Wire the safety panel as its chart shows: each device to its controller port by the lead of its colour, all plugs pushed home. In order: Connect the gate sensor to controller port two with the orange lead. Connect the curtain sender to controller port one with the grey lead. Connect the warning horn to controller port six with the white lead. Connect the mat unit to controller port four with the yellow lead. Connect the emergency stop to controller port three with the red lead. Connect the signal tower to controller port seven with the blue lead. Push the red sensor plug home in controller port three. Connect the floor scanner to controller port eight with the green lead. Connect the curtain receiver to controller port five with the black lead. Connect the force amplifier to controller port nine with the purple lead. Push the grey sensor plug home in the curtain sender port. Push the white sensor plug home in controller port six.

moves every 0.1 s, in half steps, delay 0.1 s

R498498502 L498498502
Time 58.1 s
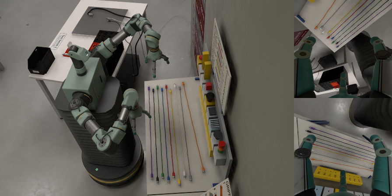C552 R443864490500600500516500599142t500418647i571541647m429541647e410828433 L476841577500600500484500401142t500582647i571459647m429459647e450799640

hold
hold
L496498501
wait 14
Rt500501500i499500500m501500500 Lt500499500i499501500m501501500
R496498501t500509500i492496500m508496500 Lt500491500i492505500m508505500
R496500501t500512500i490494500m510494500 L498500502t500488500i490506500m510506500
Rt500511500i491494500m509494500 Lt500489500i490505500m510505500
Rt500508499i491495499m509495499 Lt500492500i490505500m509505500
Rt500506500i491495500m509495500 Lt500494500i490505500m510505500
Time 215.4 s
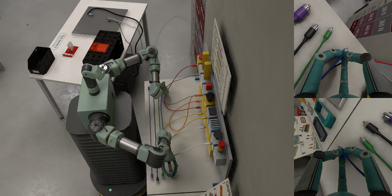C552 R488928431512567427490574566008t500490642i513504644m487504644e470845420 L485927604523567570520426564007t500508643i512495645m487498645e464854624

Lt500495497
Ri485496493
hold
Rt500503499
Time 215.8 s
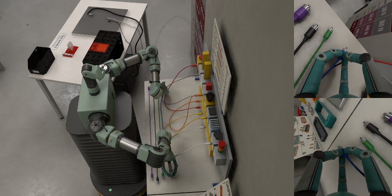C552 R489928431512567427490574566008t500490642i513504645m487504645e470845420 L485928604523567571520426564004t500506642i511496644m488499644e464854624

Rm515497492 Li486505493
Lm515502493
Ri485497492
R498496504 L498498504t500498499m515503492
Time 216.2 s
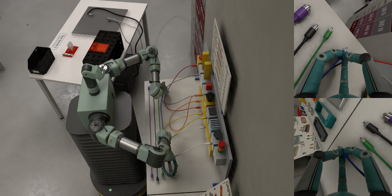C552 R489928431512567427490574566008t500491643i513504645m487504645e470845420 L485928604523567571520426564004t500506642i511496645m488499645e464854624

R498496520e510508520 L500502522500496500500
R497496540e519506538 L501510542500492500500
R497498552e523506546 L503518556500490500500
R497498550t500505498i486495493m515495493 L505526554500492500500t500496498i485506492
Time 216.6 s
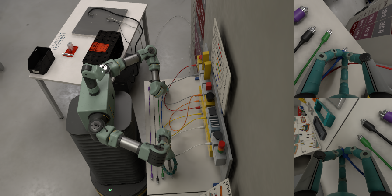C552 R488928436512567427490574566008t500491643i513505645m487504645e473845425 L485929610520567571518426565004t500506642i511497645m488499645e460856628

R497496532 L503526538
R498496514 L500524516m514504492
Rt500505498i485494492m515494492 L498516502t500501500i490503495m510502495
R498498498 L498508496t500509503i500497500m501497500
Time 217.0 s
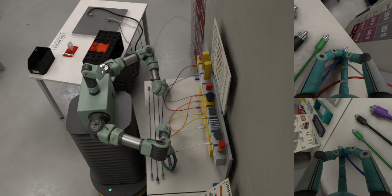C552 R488927441512567427490574566008t500491643i513504645m487504645e475845429 L486934615519567572517426565004t500506642i511497645m487499645e457861631

L498504498t500514505i506493502m494493502
Rt500505497m516494492 Lt500513504i507493502m493492502
L496502500t500507502i507493502m494492502
Lt500504500m496491501
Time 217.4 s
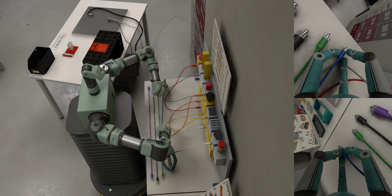C552 R488927441512567427490574566008t500491643i513504645m487504645e475845429 L486935615519567572517426565022t500520647i516491646m482493646e457861631

Li505497501m496492501
Li505496501m497492501
Li505496501m497492501
Lt500498500i501498501m501497501
L496502498t500497499i496501499m504500499
L496504498t500493498i491504497m509503497
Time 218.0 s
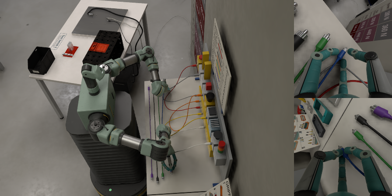C552 R488928441512567427490574566008t500492643i513504645m487504645e475845429 L486935615519567572517426565026t500521646i518490646m481491646e457861631

Lt500490496i486507494m514506494
Lt500489495i486507493m515506493
Lt500492496i488506494
Lt500495498i488505494m513503494
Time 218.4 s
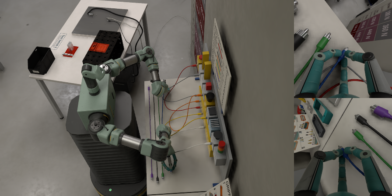C552 R488928440512567427490574566008t500492643i513504645m487504645e475845429 L486936614519567572517426565009t500511642i512495644m486497644e457862631

L498498500
L498496500i488505494
L498488498i487505494
L498476498t500496499
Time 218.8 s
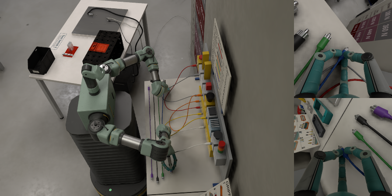C552 R488928440512567427490574566008t500492643i513504645m487504645e475845429 L486936614519567572517426565009t500510642i512496644m486497643e457861631

L496458494m514503494
L496448492500498500500
L496458492t500495498i486505493
L498476494m514504494
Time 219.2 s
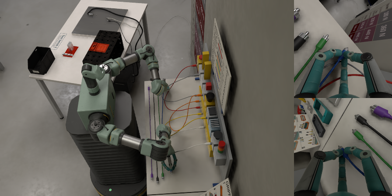C552 R488927441512567427490574566008t500492643i513504645m487504645e475845429 L486929614518567572516426565008t500509643i512496645m486497644e459855631

Lm515504494
Li485506492m515504493
Lt500495498
hold
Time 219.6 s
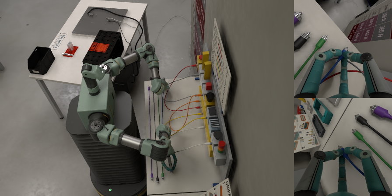C552 R488928441512567427490574566008t500492643i513504645m487504645e475845429 L485927613518567572516426565008t500509643i512496645m487497645e459854631

R496494500 L496494498500502500500
R488480504500496500500 L486480494500506500500m516505493
R476460508500490500500 L474460489500510500500t500495497e498476508
R460432515500484502500 L456432483500516500500
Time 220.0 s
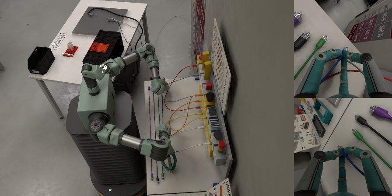C552 R488926441513567427489574566008t500492643i513504645m487504645e475842429 L484926613519567571518426565008t500509643i512496645m487497645e459852631

R448412519500478502500 L444412475500522500500m516505492
R452406517500474502500 L449410459500528500500
R466416509500472500500e490430496 L463420441500530500500
R490432500500470500500e482452476 L488442416502532500500
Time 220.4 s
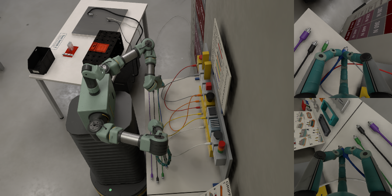C552 R480911444523567429479574564008t500492643i513504645m487504645e474828430 L476912607530568567527426562007t500508643i512496645m487497645e461839629

R510444490500468502500e475474456 L510458396502534500500
R522454482500468502500 L524470382502536502500
R528456479502466502500 L530474377500536502500
R528456481502466500500 L530476377500536500500
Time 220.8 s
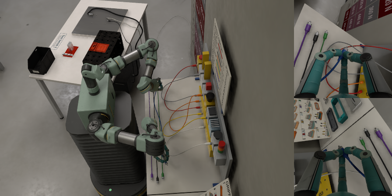C552 R482902443535568435466574559008t500492643i513504645m487504645e469824421 L479905589543567560540426554007t500508643i512496645m487497645e472832610

R530456483502464500500 L530478377498538500500
R534456483500466500500 L530476377498538500500i484506492e524488408
R538456483500464500500 L530478379498538500500e520488418
R540456481500466500500 L532476379500538500500e515498424
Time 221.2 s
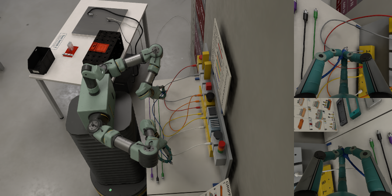C552 R489895440548569445454572551008t500492643i513504645m487504645e459826406 L485901567555568549551426544007t500508643i512496645m487497645e477829593

R536454481502464500500 L530476379500538500500t500495498
R530456481502466500500 L530478379498538500500e509514440
R524456482502464500500 L530478381498538500500i484506491e509522450
R520456482500464500500 L532478381498538500500
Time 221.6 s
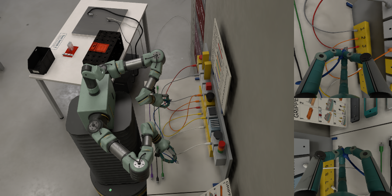C552 R496887436557570457444572541008t500492643i513504645m487504646e447832393 L491898544565568535560426531007t500508643i512496646m487497645e479829581

R518456482500464500500 L532478381498538500500
R522456482500464500500 L532478381498538500500e507564464
R528456485500464500500 L534480383498538498500e507578468
R542460487500462498500 L544492399498534496500e502604482
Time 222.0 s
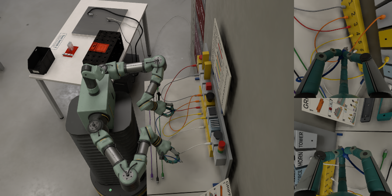C552 R500880433565570471436571529008t500492643i513504645m487504646e434835385 L498894522571568519566427517007t500508643i512496646m487497645e480838573

R556466491500460496500 L558512421498532494500e496624496
R576478495498458490500 L577540453500526492500e488642518
R590484500498458488500 L592560478500522490500e479638528
R598490502498462486500 L600570490500516488500e475618528
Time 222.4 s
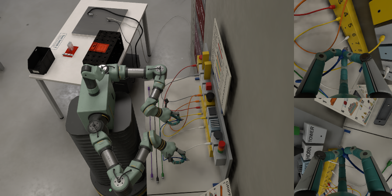C552 R511875431572568487433573513008t500492643i513504645m487504646e429838382 L509897507575566505566425505007t500508643i512496646m487497645e479860574

R600494502498466488500 L600572490500514488500
R590502502498474490500 L590566480500510490500t500494497i483507491
R578508502500484492500 L577560467500508492500
R560518503500492496500 L559556455498506494500
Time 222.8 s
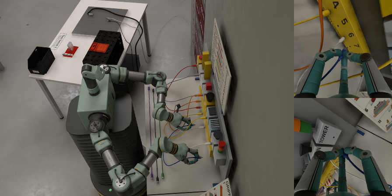C552 R529875432577564501436577499008t500492643i513504645m487504646e433840383 L527910504578562500562422499007t500508643i512496646m487497645e476870573

R544524505 L543554453m517505491
R530522505 L529546465
R518516504 L518536478
R508508504 L508520492
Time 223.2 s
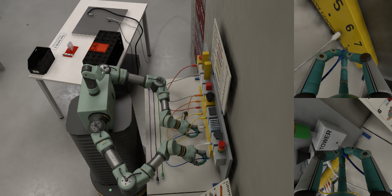C552 R538879432578563503437578498008t500492643i513504645m487504646e437842386 L535919496579561499561421498007t500508643i512496646m487497645e475873565

R502502504500500498500 L502508498
R498498504
hold
hold
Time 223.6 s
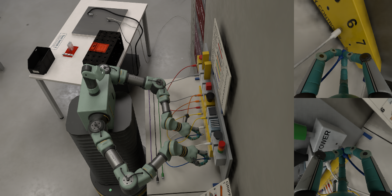C552 R538880432578562503438578498008t500492643i513504645m487504646e437843386 L536921495580561498561420499007t500508643i512496646m487497645e474873564

hold
hold
R496496504m516494491 L496496504
hold
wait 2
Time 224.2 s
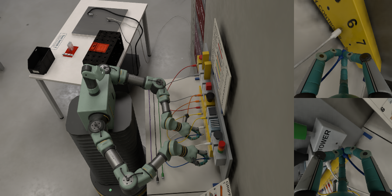C552 R538880432578562503438578498008t500492643i513504645m487504646e437843386 L536921495579561498561420499007t500508643i512496646m487497645e474873565

R506494504498500506500t500507496i482493490m518493489 L506494502
R516494506498498510500t500510495i479491488m521491487 L514492502500502502500
R520492508498498510500i479491487m522491486 L518492502
R516494504i479491487 L516494502
R512496504 L514496502500500502500
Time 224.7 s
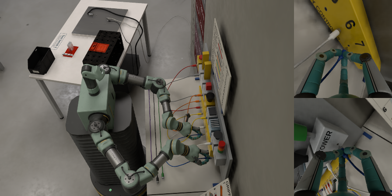C552 R541880433575566503434575497007t500493643i513504645m487504645e441841388 L538921496579561498561421498007t500508643i512496646m487497645e475872564

R508498502 L510494502
R508498502 L508496502
R508498502i478491487 L508498504
L508498504
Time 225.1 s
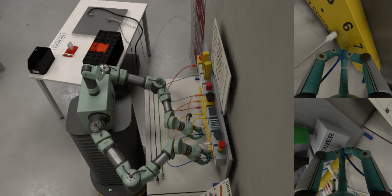C552 R542879433575566503434575497006t500493643i513504645m487504645e442841389 L540920495578562498562422498007t500507643i512495646m487496645e475871564

hold
hold
hold
R506500502 L506500506
R508500502 Lm516505492
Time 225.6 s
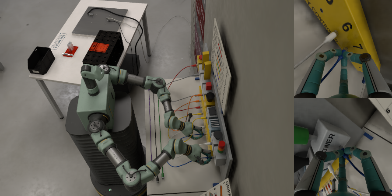C552 R543879433575566503434575497006t500493642i512505645m487504645e442841389 L540920495578562497562422498006t500507643i512495646m487496645e475871563

Rt500507496i479491487 L508500506
Rt500505497i484493491m517493490 Lt500496498i484507491
R502498504t500502499i494497497m506497497 L502498504t500500499i489504494m511503495
R498496504t500499500i501500500m499500500 L498496502t500508502i498499498m502498499
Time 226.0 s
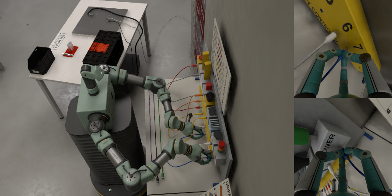C552 R543879433575566503434575497006t500494642i513505645m487505646e443841389 L541921495578562497562422498006t500507643i512495646m487496645e475871563

Rt500498500i502501500m498501500 Lt500513504i505495501m496494501
R496496502t500496501i502501500m498501500 L498498502500500498500t500513504i506494501m495493501
R488500502500500492500t500495501i503502500m497502500 L490500502500498492500t500508502i505495501m495494501
R480504502500502482500 L482504502500498484500
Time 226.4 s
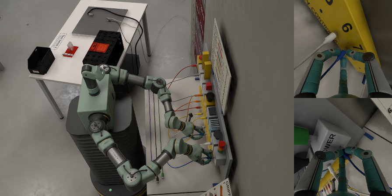C552 R544879433575566503434575497012t500491643i515506645m485506646e442841389 L541921495579562498562421498023t500520646i517490647m483491646e475872564

R474508501500502476500t500495501i502502500m498502500 L478506500500498480500i501500500m499499500
R476508502501502474500t500494502i501502500m499503500 L480506500498498478500
R480508502501502474500t500493503i501502501 L484508500498496478500t500499500i499501500m501501500
R484510504501500474500i501502501m499502501 L486510502498496478500
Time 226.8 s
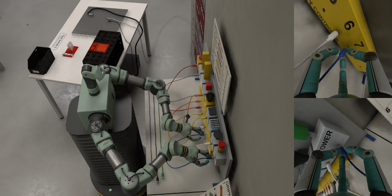C552 R540881433583555502445583498020t500484644i517508646m483508646e437846385 L538922495585552499552415499028t500522647i519489647m481489647e473877563

R484510504501500474500t500496502 L486510500500496478500
R484508504501500474500t500501501i498500501m502500501 L488508502500496478500t500497500i497501500m503502500
R488506504503502474500t500504499i494498498m506498498 L490506500500496476500t500496498i494504497m506503497
R492504502502502476500t500502500i498499500m503499500 L494502502498498478500t500498500i498501500m502501500
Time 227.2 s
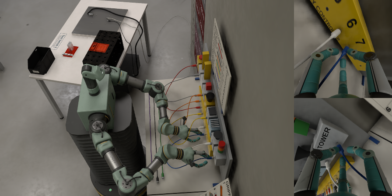C552 R538883433591541502459591498023t500481647i517510647m483510647e432851384 L537924495592540501540408500023t500519646i517490647m483490647e470882561

L494500500500498484500t500495498i493504497m507504497
R498498504500500492500 Lt500500501i501499501m499500501
R498496504 L498498502500500498500t500501501
Rt500504500i497498500m504498500 Lt500499502i499500502m500500502
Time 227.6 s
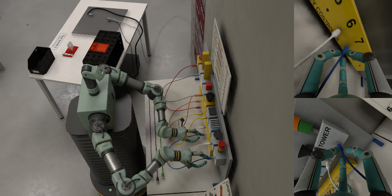C552 R537883433594533502467594499019t500482647i515509646m485509647e431854383 L536924495595532502532405500015t500516646i513493645m487493645e469884560

Rt500505500i496498500m505497500 Lt500496501i497502501m502501501
Rt500505500i496498500 Lt500495500m503502500
Ri496498500m504497500 Lt500499500i496503500m504503500
Rt500502499i498499499m503498499 Lt500495498i495503497m505503498
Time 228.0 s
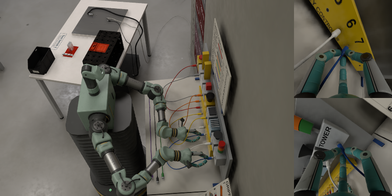C552 R537883433594533502467594499011t500486647i512507647m489506647e431854383 L536924495595532502532405501011t500514647i511493647m488493646e469884561

Rt500505497i494497496m507496496 Lt500492496i492505495m507504496
Rt500507497i493496496m507496496 L498496502t500491496i491505495m507504496
R500490502m507496496 L498490500t500494497i493504496m505502497
R502484502t500505498i492496497m508496496 L502486500t500496499i492504496m506503497
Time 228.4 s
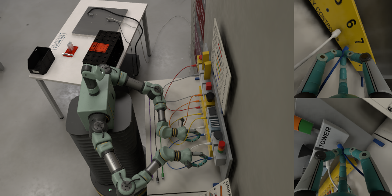C552 R537883433594533502467594499004t500491645i510505645m492504646e431854383 L536924495595532502532405501004t500509645i509495646m491496645e469884561

R510486502t500505498i491496496m509495495 L508488502t500495498i491505495m507503496
R516490500t500505497i491495495m510495494 L514492504t500495498i491506495m508504496
R520496502t500506497i490495494m511495494 L520496508t500494497i490506494m509505495
R524498502t500506497i489494494m511494493 L524498508t500494497i489507493m510505494
